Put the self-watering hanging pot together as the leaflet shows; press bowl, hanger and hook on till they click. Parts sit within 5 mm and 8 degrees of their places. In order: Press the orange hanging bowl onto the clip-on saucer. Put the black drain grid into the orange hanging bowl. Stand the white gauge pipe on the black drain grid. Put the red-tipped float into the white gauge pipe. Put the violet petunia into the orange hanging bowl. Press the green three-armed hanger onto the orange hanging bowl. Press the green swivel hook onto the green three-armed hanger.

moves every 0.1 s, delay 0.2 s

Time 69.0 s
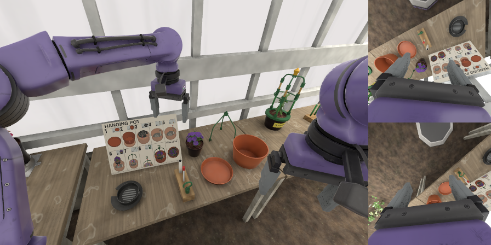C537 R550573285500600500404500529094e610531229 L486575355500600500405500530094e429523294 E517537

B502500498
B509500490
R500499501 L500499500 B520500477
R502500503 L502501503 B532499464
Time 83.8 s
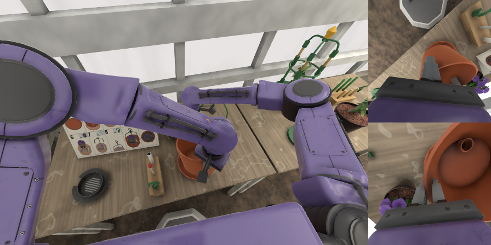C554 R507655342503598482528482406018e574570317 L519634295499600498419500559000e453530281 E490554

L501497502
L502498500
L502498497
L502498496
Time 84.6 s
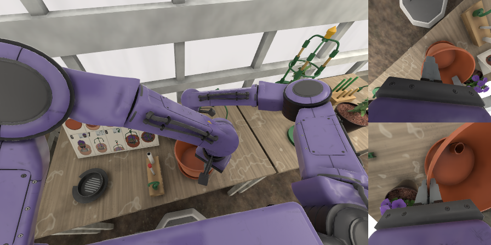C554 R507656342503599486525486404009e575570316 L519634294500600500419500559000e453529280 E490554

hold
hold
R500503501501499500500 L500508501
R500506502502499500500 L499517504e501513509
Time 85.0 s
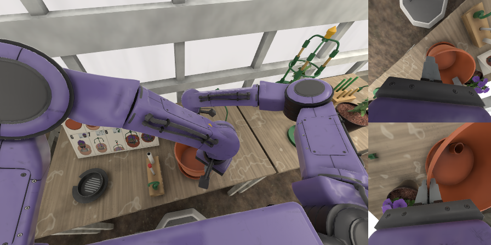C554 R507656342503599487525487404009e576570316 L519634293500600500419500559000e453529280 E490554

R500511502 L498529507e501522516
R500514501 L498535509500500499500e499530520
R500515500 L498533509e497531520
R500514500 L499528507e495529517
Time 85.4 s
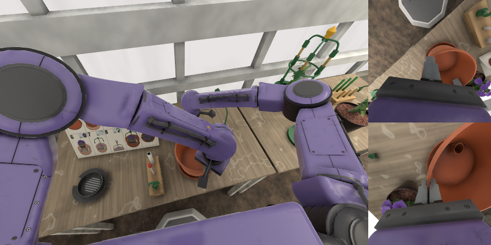C554 R507659343503599489526489404009e575571316 L519642295500600500419500559000e453535284 E490554

R500511499 L499524504e498523512
R500508500 L500523501e503518508
R500507501 L500522501e506514505
R500507502 L500519501e506510503
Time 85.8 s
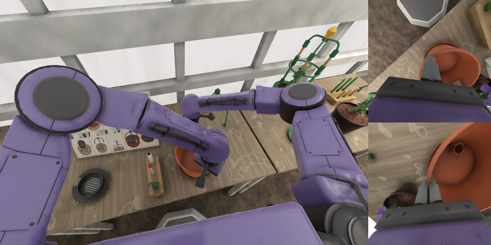C554 R507663343503599489526489404009e574573317 L519650296500600500419500559000e453544289 E490554

R500508502 L500515502e505508502
R500510502 L500512502e504508502
R501511503
R501510503
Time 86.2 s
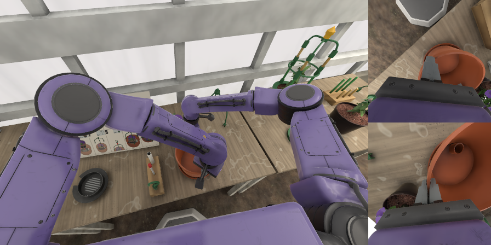C554 R507664345502600490526490404009e574575318 L519655298501600500419500559000e454547291 E490554

R501507502 L499505502
R501503500 L499499501
R501499500 L499489500
R501495499 L495477500
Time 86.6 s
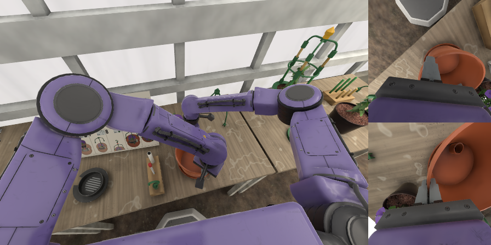C554 R507664344502600490526490404009e574574318 L519655298500600500419500559000e454546291 E490554

R500493499 L482467498500498500500e476475494
R500491498 L465464496500495500500e462469492
L448470494500493500500e452469490
L437478494500491500500e446470486
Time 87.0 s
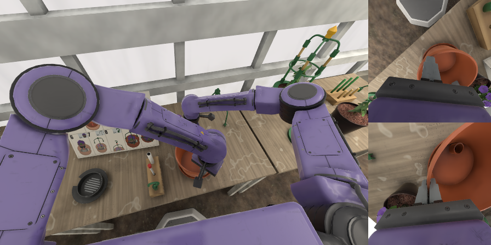C554 R507663343502599490526489404009e574573316 L514646296500600500418500557000e448539288 E490554

L432485494500491500500e443474483
L430488494500491500500e442478480
L429492494500490501500e442482478
L428496494499490501500
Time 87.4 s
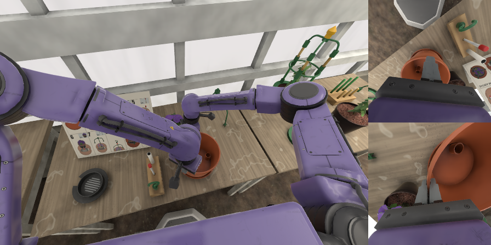C554 R507662343502599490526489404009e575572316 L493640295501600501413501549000e430530283 E490554

L428502495499490501500
L428508497499490501500e447498474
L430514498500490500500e450503475
L431519499500489501500e453508477
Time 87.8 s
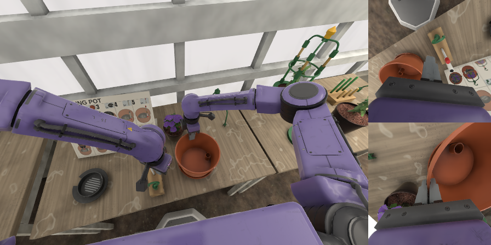C554 R507662343502599490526489404009e575572317 L470639294501600500408501539000e411527275 E490554

L432524500500490501500
L433527501500490501500
L433529502500490501500e462517479
L433530501500489501500e463519478
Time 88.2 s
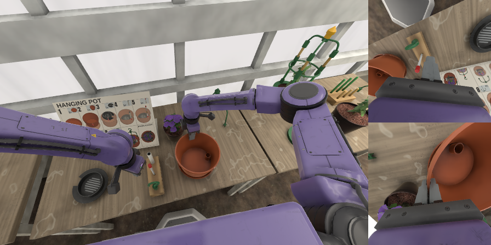C554 R507662343502599490526489404009e575572317 L448646294501600501404501528000e396530267 E490554

L433529500499489501500e464521476
L432529498499488501500e467520474
L432528496500488501500e470520472
L432527495500487501500e472519471
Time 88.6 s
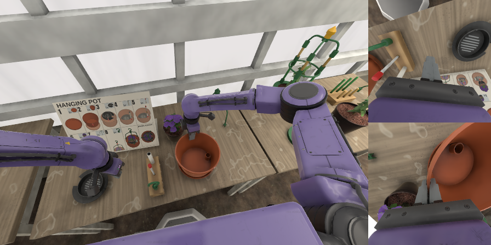C554 R507662343502599490526489404009e575572316 L427656294501600500401501516000e384537259 E490554

L433526494500487501500e475519471
L436524492500487501500e479518472
L445520492500489501500e484515477
L458515494500491501500e489511483
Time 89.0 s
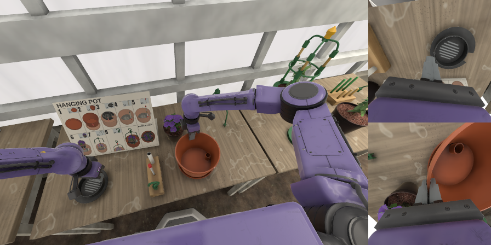C554 R507662343502599490526489404009e575572317 L405664293501600500400501501000e375543250 E490554

L474509496
hold
hold
hold
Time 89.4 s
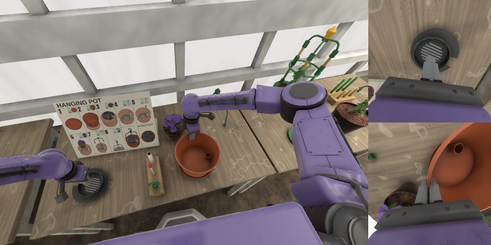C554 R507662343503599490526489404009e575572317 L395668291501600500400501494000e372546245 E490554

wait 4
R501499499
hold
hold
hold
R500503499 L500507499500500500540
R500506499 L499514499500500500540
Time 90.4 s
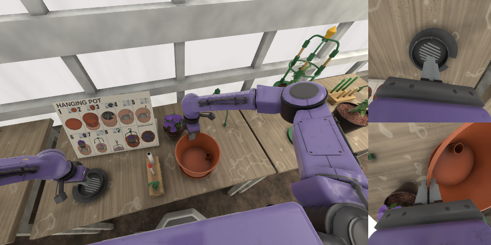C554 R507662343502599490526489404009e575572316 L394668291500600500400500494000e372546245 E490554

R500507499 L499520499500500500540
R500506500 L499522500500500500527
L500520500
L501516500e499512508
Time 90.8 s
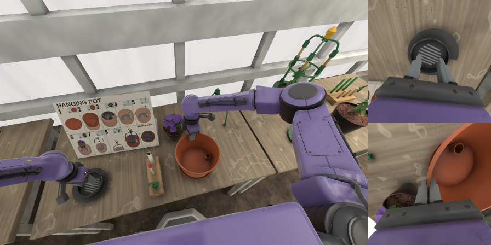C554 R507664343502599490526489404009e574573317 L394672291500600500400500494054e372549248 E490554

L500510500
hold
hold
hold
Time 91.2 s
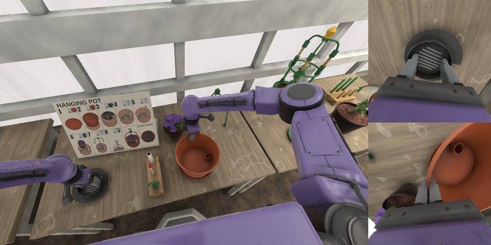C554 R507664343502599490526489404009e574573317 L394677291500600500400500494058e372552251 E490554

hold
R500501500500500500522 L500499500500500500524
hold
L500498500
R500499500 L501496500
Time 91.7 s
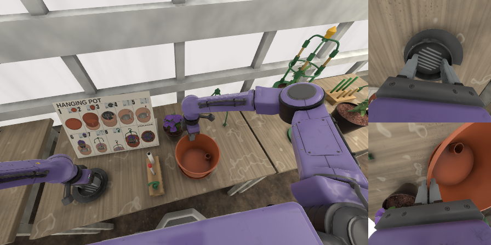C554 R507664343502599490526490404028e574573317 L394678291500600500400500494076e372552251 E490554

R500489500 L504489500500502500500
R500477502e504491499 L508481501500505500500
R502462507500501500500e507483498 L517473504500511500500e504484495
R507453512501504499500e510479496 L525470506500517500500e506482498
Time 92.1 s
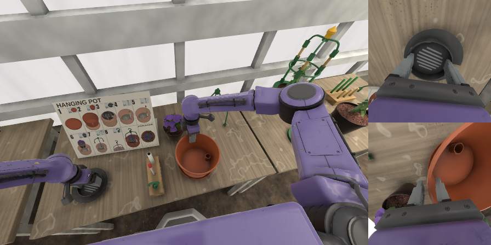C554 R507663343502599490526489404031e575572316 L395676291500600500400500495077e372550249 E490554

R520461525502510499500 L532468508500521500500e508482501
R534476538502516499500 L535467509500523500500e510482504
R544491546503521500500 L536467509500523500500e511482505
R548497549503522500500 L536467509500524500500e511483505
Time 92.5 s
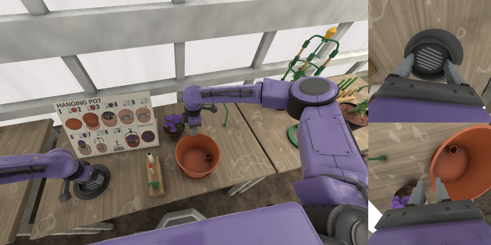C554 R510650348503600491519491402031e579567315 L403666293500600500401500513077e374544250 E490554

R541499541503519500500 L536467509500524500500e511484505
R532500531502514499500 L536467508500524500500e512485506
R519500519502509499500 L536467508500524500500e511487506
L535467508500524500500e511488506
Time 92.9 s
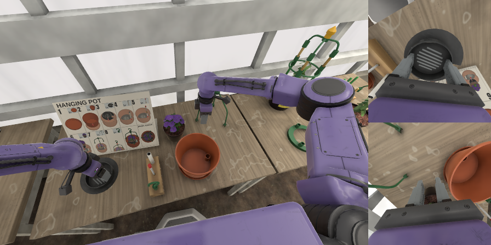C554 R524648363500600493496493400031e583567313 L414655296500600500408500539077e378539251 E490554

L535468508500524500500e511488506
L535468508500524500500e511489507
L534467509500524500500
L534467509500524500500
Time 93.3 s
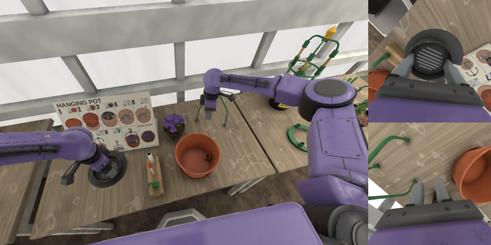C554 R528648366501600495491495401031e584567313 L426645299500600500422500563077e382534253 E490554

L534467509500524500500
L534468508500524499500
L534467508500524499500
L533467508500524499500e512494508
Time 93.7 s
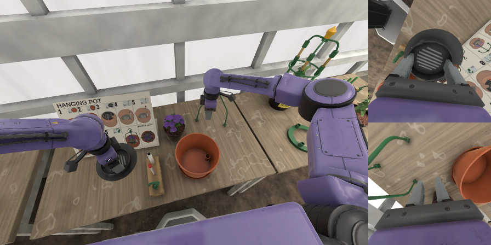C554 R528648366501600495491495401031e584567313 L437634302500600500443500582077e386531256 E490554

L533467508500524500500e513494509
L533468508500524500500e513494510
L533468508500523500500e515494511
L533468508500523500500
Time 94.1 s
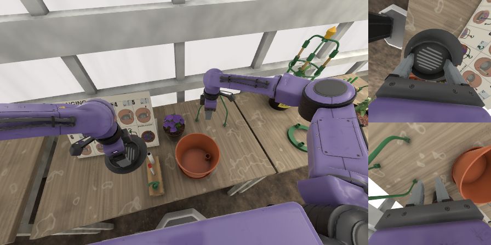C554 R528648366501600495491495401031e584567313 L448623305500600500467500594077e391528259 E490554

L533468508500524500500
L533469508500524499500
L534473508500524499500
L534478508500524499500
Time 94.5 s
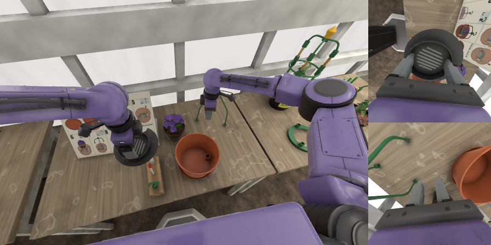C554 R528648366501600495491495401031e584567313 L459612307500600500494500600077e396526262 E490554

L535485508500524500500
L535491509500524500500
L536499509500524500500e523508525
L536507509500524500500e523513528
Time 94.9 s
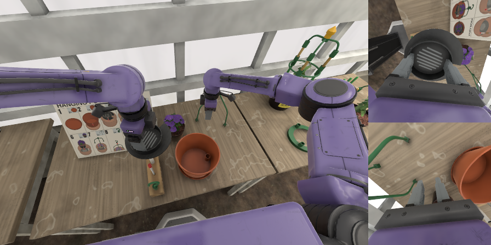C554 R528648366501600495491495401031e584567313 L470605310500600500521500598077e403525268 E490554

L538518509500523499500
L538528510500523499500
L540539510501524499500
L541548510501524500500
